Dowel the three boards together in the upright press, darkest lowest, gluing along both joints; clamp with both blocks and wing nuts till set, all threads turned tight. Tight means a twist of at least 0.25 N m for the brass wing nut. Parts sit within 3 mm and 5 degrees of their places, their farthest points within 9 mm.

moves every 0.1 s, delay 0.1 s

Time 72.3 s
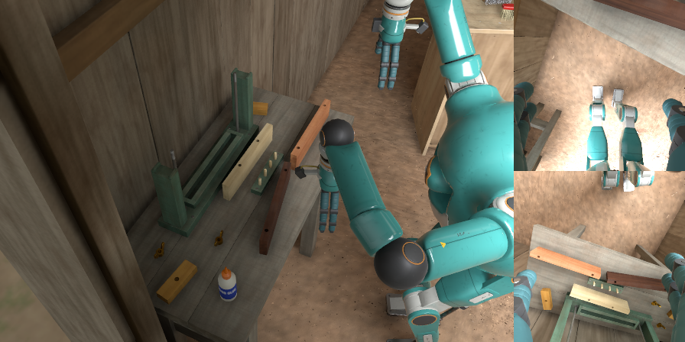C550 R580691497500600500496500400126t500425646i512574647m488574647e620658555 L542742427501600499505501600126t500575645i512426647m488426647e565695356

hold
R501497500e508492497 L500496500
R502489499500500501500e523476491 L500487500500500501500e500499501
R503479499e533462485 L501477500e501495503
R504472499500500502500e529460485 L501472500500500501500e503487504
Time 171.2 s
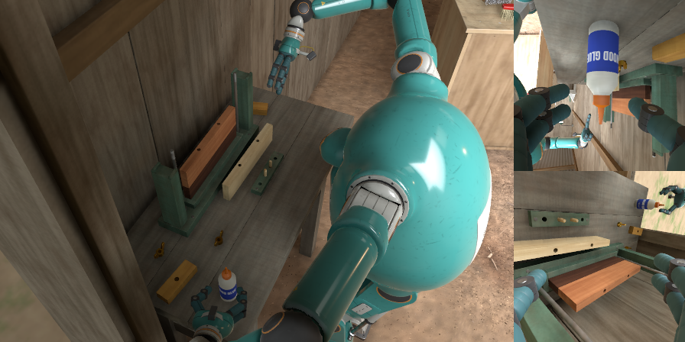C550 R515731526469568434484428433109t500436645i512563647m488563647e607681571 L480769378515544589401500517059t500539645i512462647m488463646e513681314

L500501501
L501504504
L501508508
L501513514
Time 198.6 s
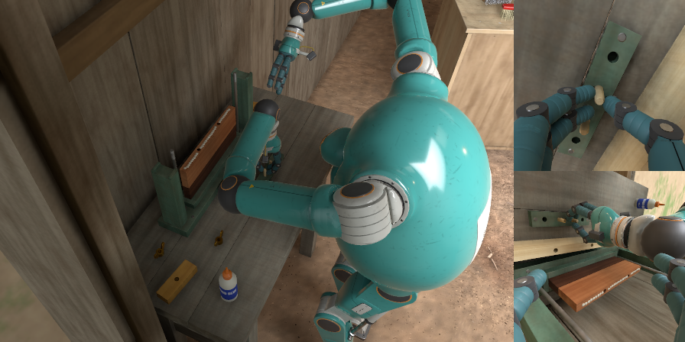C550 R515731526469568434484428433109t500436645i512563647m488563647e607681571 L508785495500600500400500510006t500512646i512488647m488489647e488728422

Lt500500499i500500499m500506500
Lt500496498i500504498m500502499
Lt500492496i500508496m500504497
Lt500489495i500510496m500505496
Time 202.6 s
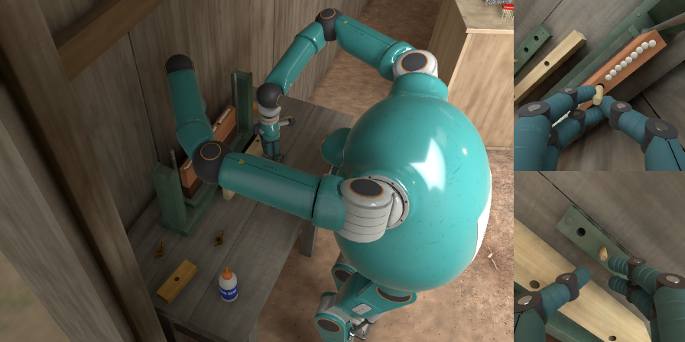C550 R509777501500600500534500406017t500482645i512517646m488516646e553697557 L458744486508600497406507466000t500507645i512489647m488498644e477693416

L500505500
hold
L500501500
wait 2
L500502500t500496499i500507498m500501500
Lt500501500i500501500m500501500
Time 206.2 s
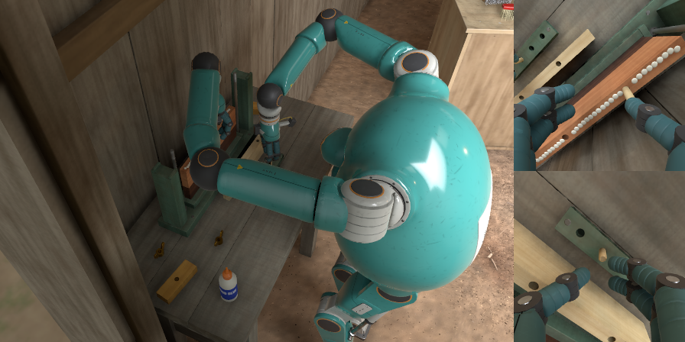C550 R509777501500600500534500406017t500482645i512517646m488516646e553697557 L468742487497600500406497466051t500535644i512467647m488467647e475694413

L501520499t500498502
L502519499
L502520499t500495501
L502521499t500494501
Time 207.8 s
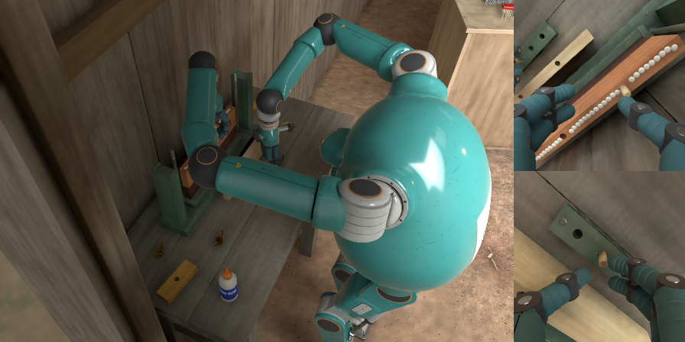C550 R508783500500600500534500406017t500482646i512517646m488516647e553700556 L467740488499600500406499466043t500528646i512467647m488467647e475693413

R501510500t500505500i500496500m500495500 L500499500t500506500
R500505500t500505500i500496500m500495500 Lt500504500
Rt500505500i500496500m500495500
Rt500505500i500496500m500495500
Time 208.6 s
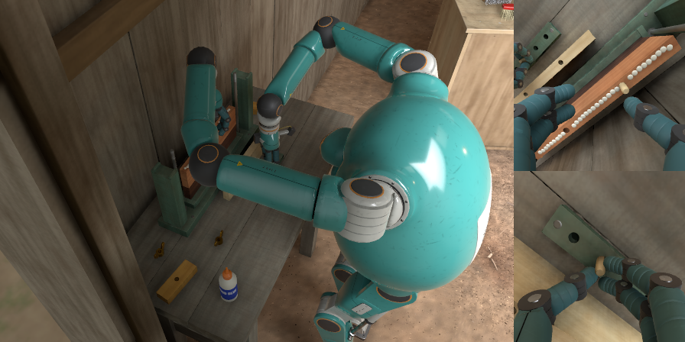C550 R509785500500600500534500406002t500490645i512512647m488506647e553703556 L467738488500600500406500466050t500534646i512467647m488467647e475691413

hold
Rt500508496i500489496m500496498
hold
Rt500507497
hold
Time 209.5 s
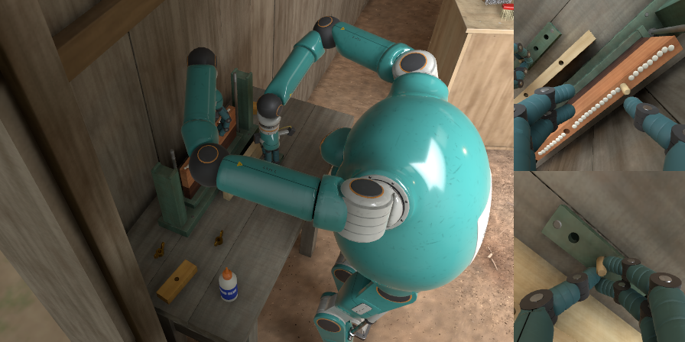C550 R509786500500600500534500406000t500493644i512512647m488502644e553703556 L467738488500600500406500466050t500534646i512467647m488467647e475692413

hold
L500500499t500495500i500504500m500504500
R500497499 L501498492503501500500i500505500m500505500
R500490499e498491500 L503496482506502500500t500495500i500505500m500505500
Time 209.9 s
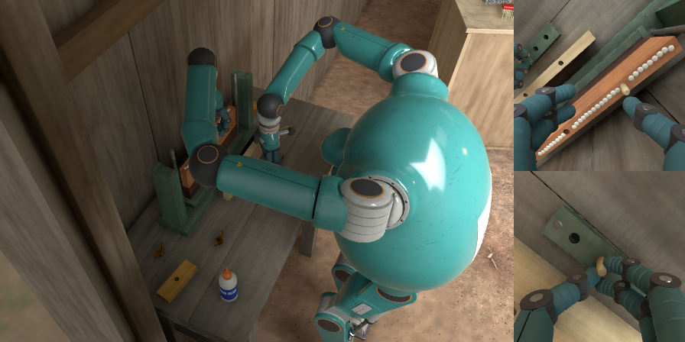C550 R509786500500600500534500406000t500493644i512512647m488502644e553703556 L467738487500600500406500466046t500532646i512469647m488469647e475692413

R500478499 L505492466511504499500t500496499m500503499
R498467500 L508488455516506499500t500499500i500501500m500501500
R487459501 L508489457518507499500i500501500m500501500
R476456504500500499500 L506492466517508499500
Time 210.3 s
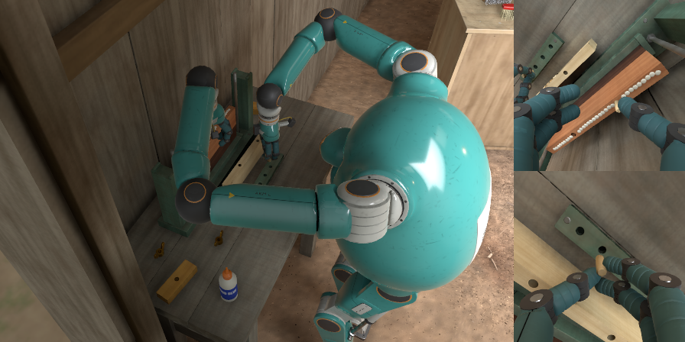C550 R508774500500600500534500406000t500493644i512512647m488502644e553697557 L469734473501598520404506473039t500528645i512473647m488472646e470695392

R470456506 L504494474517508498500
R468456506499500499500 L503496478517507498500
R467457506499500499500 L504497481517507499500
R466457506499500499500 L503497482518508499500
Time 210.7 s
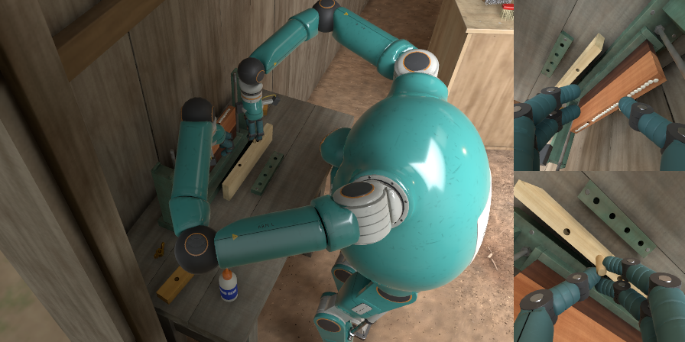C550 R495755503501600499534499406000t500493644i512512647m488502644e549687554 L471731462506589544402513486038t500529646i512473647m488473647e472701367

R464460508499500499500t500507497i500488495 L503497484518508498500
R461466509499500499500 L502498486518507498500
R458478511499500499500 L502498487518507499500
R460491511498500499500 L502498488518508499500e520514470
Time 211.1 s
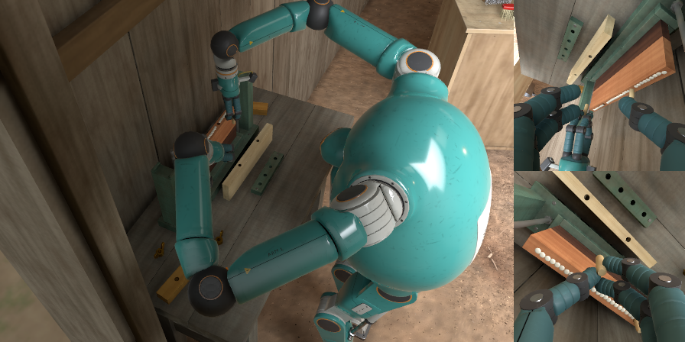C550 R480740506502600498534497406000t500493645i512511647m488502644e543681546 L472729456512576564401516499038t500529646i512473647m488473647e479707348

R475504507499500499500 L502499488518508499500e520517474
R491511503 L502498489518507499500
R499511501 L502499490517507499500
R500503501 L502498490518508499500
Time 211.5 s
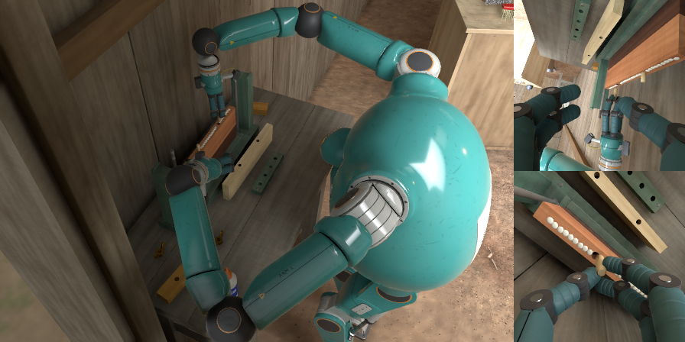C550 R469741509504600496534495406000t500493645i512511647m488502644e536682539 L473728450521553582402515516038t500529646i512473647m488473647e488715337

L502499490518508499500
L502499490518508499500
L501498490518508499500
L501499490518508499500
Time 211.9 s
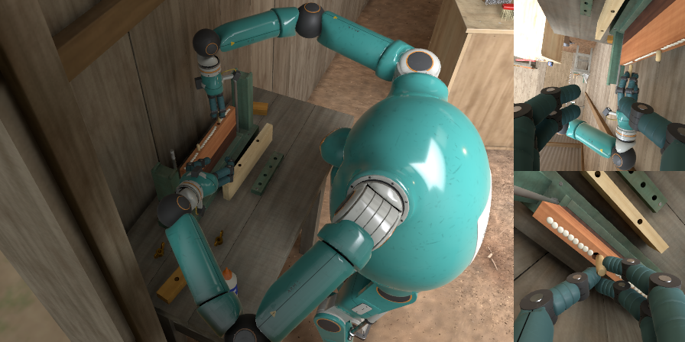C550 R469741509504600496534495406000t500493645i512511647m488502644e536683539 L473726446531530590405510530038t500529646i512473647m488473647e496728334

L501499490518507499500
L501498491518507499500
L501498493514506499500e510527516
L501499496508504499500e507519514
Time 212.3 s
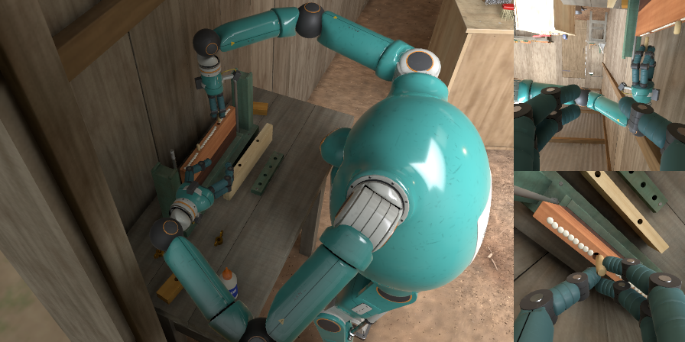C550 R469741509504600496534495406000t500493645i512511647m488502644e536683539 L474725441541505591409502540038t500529646i512473647m488473647e502742338

L500500498504502500500e504510508
hold
L500501500
hold
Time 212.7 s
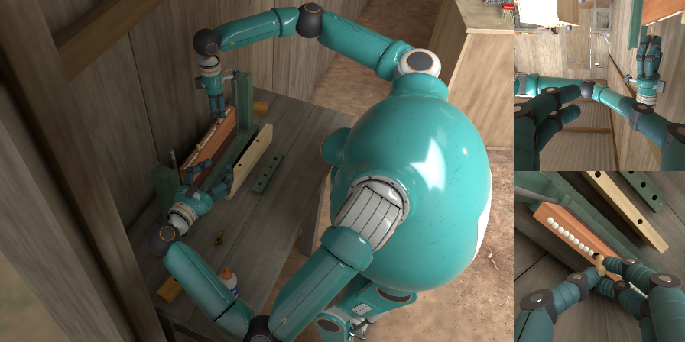C550 R469741509504600496534495406000t500493645i512511647m488502644e536683539 L474725441543500590410500543038t500529646i512473647m488473647e504747342

Rt500506498
hold
L500499500
R500499500
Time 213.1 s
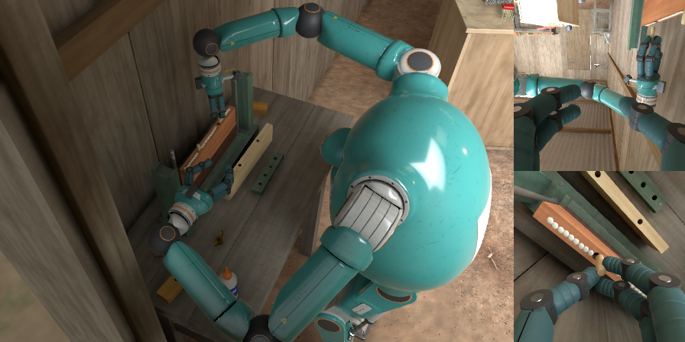C550 R469741509504600496534495406000t500492645i512511647m488502644e536683539 L474725441543500590410500543038t500529646i512473647m488473647e504747342

hold
Rt500507497i500487494
hold
hold
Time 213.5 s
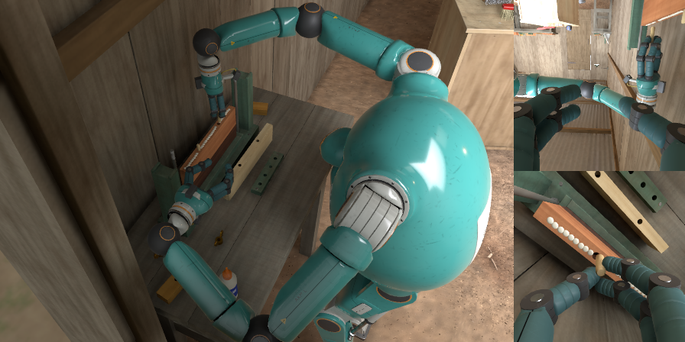C550 R469741509504600496534495406000t500492645i512511647m488502644e536683539 L474725441543500590410500543038t500529646i512473647m488473647e504747342

R500501501
R499503501501500502500
R499504502501500503500
R499504501501500503500
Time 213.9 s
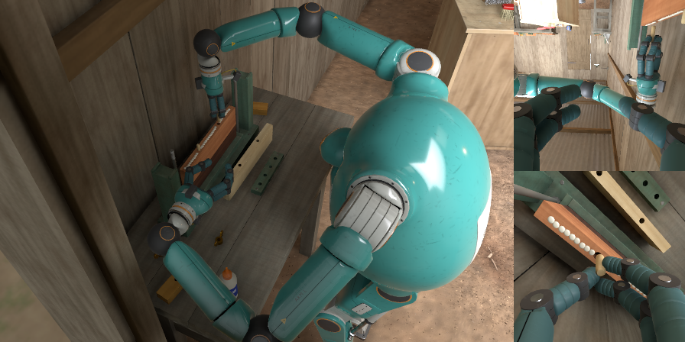C550 R469742509503600497534496406000t500492645i512511646m488502644e536683539 L474725441543500590410500543038t500529646i512473647m488473647e504747342

R500505501
R500505500
R499505500
R499504500
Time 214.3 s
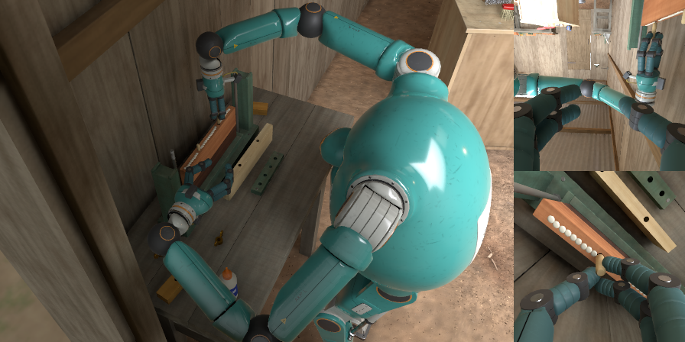C550 R469744510500600498534498406000t500492645i512511646m488502644e537684541 L474725441543500590410500543038t500529646i512473647m488473647e504747342

R500504500
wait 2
Rt500505498i500491496m500498500
R500502500t500502499i500497499m500499500
Rt500499500i500501500m500501500
R500500500t500498500i500502500m500502500
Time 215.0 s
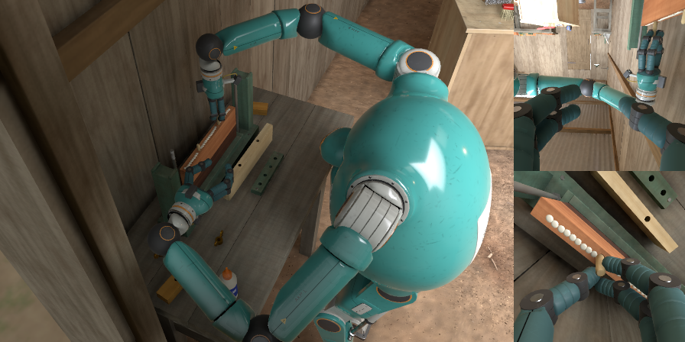C550 R469745510500600498534498406000t500492645i512511646m488502644e537684541 L474725441543500590410500543038t500529646i512473647m488473647e504747342

R500495500t500497500i500503500m500504500
R501488499501500500500t500496500i500504500m500505500
R502482498502500500500t500487500i500512500m500515502
R503481495t500480500i500519500m500523502
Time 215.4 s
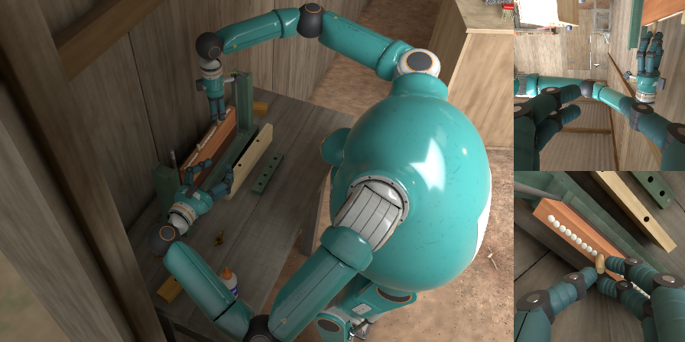C550 R469743510500600498534498406004t500488645i512514647m488505644e537683540 L474725441543500590410500543038t500529646i512473647m488473647e504747342

R506488489501500500500t500481500i500517500m500523502
R509496484i500510500m500516501 L500500501
R510500483
R508500487t500498500m500504500
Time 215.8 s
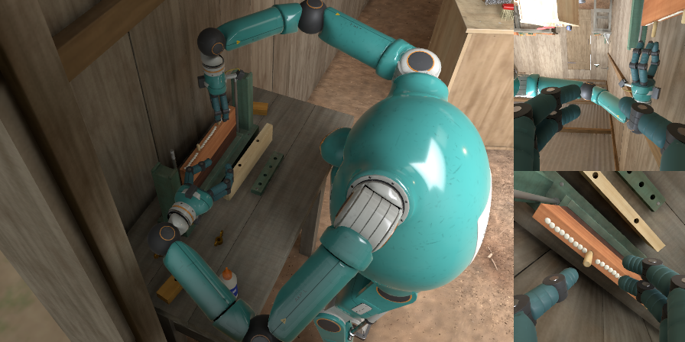C550 R471738505500600500534500406045t500468646i512532647m488529646e537680540 L474725441543500590410500543038t500529646i512473647m488473647e504747342

R504500493
hold
R500500499
hold
hold
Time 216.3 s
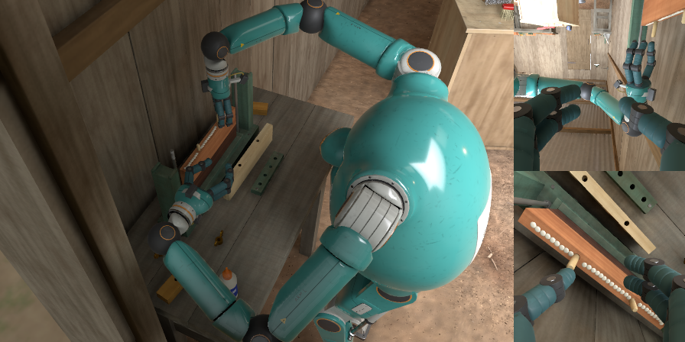C550 R474738502500600500534500406049t500466645i512533647m488533646e537679540 L474724441543500590410500543038t500529646i512473647m488473647e504747342

hold
R500501500
R500503501
R500505501
R500506501
R500506500
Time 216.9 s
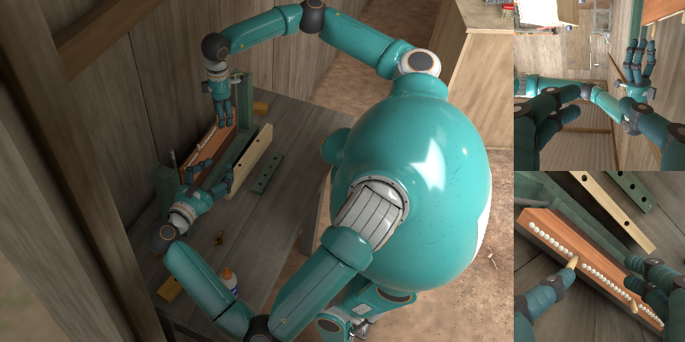C550 R474739502500600500534500406049t500466645i512533647m488533646e537680540 L474725441543500590410500543038t500529646i512473647m488473647e504747342

R500506499
R500505499
R501506499
R502509499
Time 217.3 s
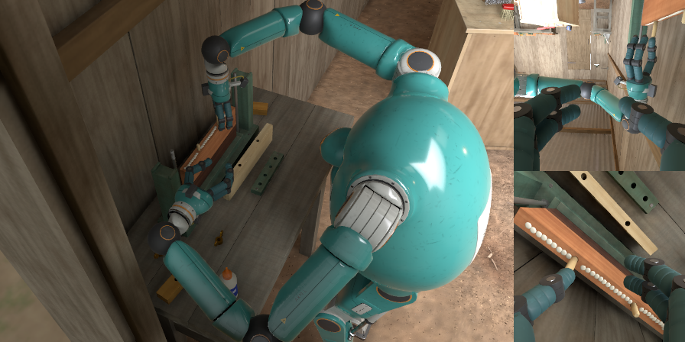C550 R474740501500600500534500406050t500466645i512533647m488533646e537681540 L474724441543500590410500543038t500529646i512473647m488473647e504747342

R502511499
R502513500
R502515499
R502516499
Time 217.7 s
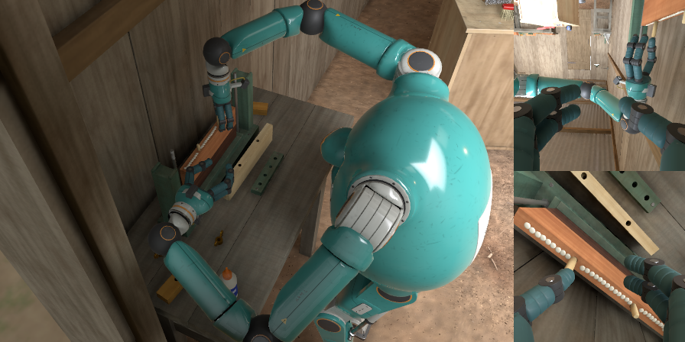C550 R474741501499600501534502406050t500466645i512533647m488533646e537681540 L474725441543500590410500543038t500529646i512473647m488473647e504747343

R502518499
R502519500t500500502
R502519500t500500502
R502519500e500507502
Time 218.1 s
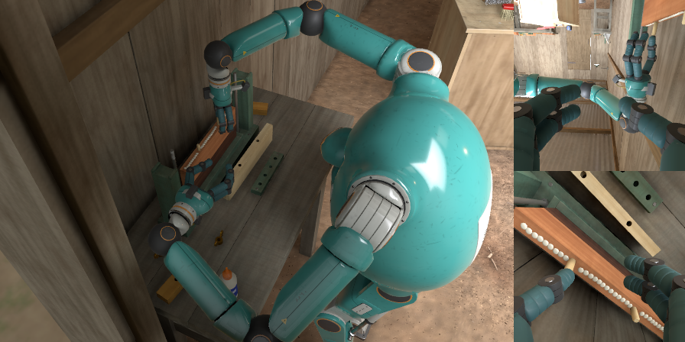C550 R474743501498600503534503406050t500466644i512533647m488533646e537682540 L474725441543500590410500543038t500529646i512473647m488473647e504747343

R502519500t500501502
R501518500
R501517501
R502516500t500504502
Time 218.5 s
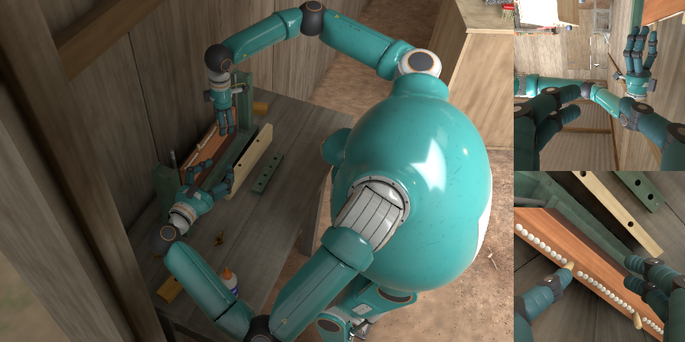C550 R474745501498600503534503406052t500463645i512533647m488533646e537682540 L474725441543500590410500543038t500529646i512473647m488473647e504747342

R502516500
Rt500505501
R502517500496500497500t500505501
Rt500505501
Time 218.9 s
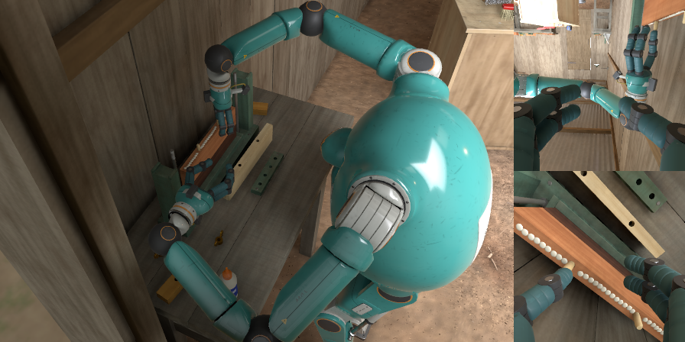C550 R474745501497600504534504406052t500464646i512533647m488533646e537682540 L475725441543500590410500543038t500529646i512473647m488473647e504747342

Rt500506501
R502515500
R501512501
R500503501t500506500
R500491501
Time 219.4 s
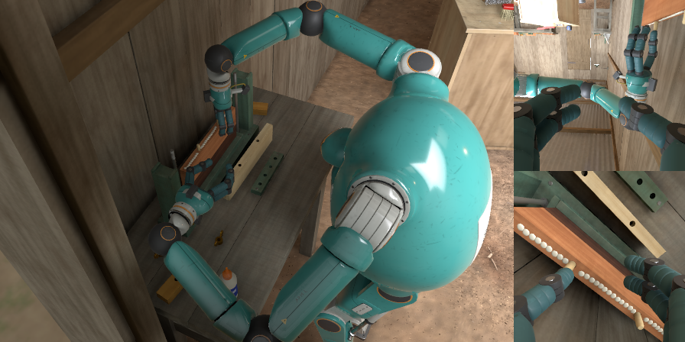C550 R474745501497600504534504406051t500465646i512533647m488533646e537682540 L474725441543500590410500543038t500529646i512473647m488473647e504747342

R508483500496496498500t500507499i500495500m500495500
R526483497498490499500t500504499
R537495495499485499500i500495500m500495500
R537508496499482499500t500503500i500498500m500499500
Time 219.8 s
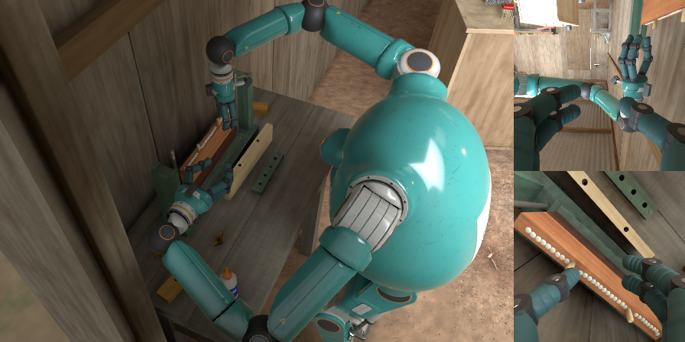C550 R478739501500600501540501409041t500472646i512530647m488530647e540679543 L474724441543500590410499543038t500529646i512473647m488473647e503747342

R529518498499481499500t500499500i500498500m500498500
R519525501500481499500t500499500m500499500
R511530503500481499500
R506533505500481499500
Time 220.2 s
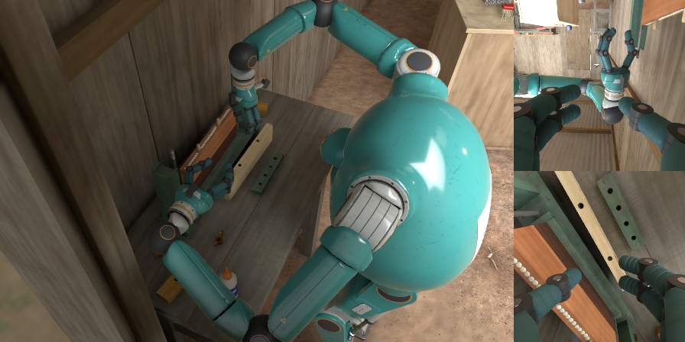C550 R491745500500600500564500423038t500472645i512527647m488527646e546682550 L474724441543500590410499543038t500529646i512473647m488473647e504747342

R503535506500480500500
R501536506500480500500
R501531505500484500500
R501520504500490500500
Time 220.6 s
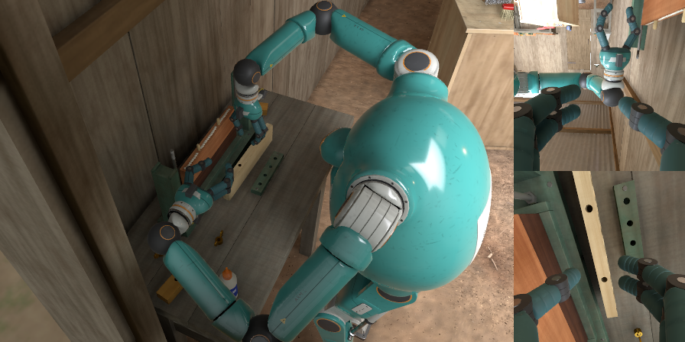C550 R493758502500600500582500442038t500472645i512527647m488527646e547690552 L474724441543500590410499543038t500529646i512473647m488473647e504747342

R500510502500495500500
R500505501500498500500
hold
hold
